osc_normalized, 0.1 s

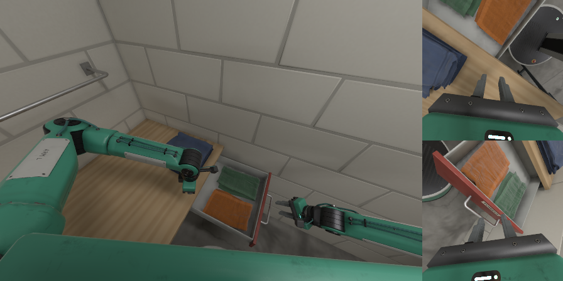R 386 -306 843, 41 49 -77, 72 35 60, 38. L 407 116 951, 2 11 -99, -100 -6 -2, 28. Base. Camera 134 4 1554, 68 5 -73, 7 -100 0

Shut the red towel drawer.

[0.005, -0.035, -0.041, 0.024, -0.060, 0.081, 0.30, -0.011, 0.078, 0.033, -0.021, -0.002, 0.048, 0.48, 0.000, 0.000, 0.000]
